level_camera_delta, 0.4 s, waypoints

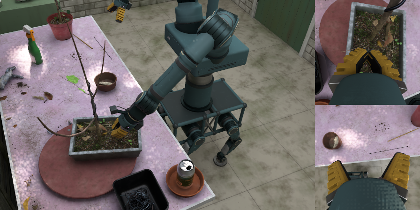R -226 834 1559, -51 82 -26, -46 0 89, 87. L -153 938 833, -63 77 -2, -4 0 100, 0. Camera 1086, 1 69 72, 100 -1 0

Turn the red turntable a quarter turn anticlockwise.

R500500500 L499493405500477495501
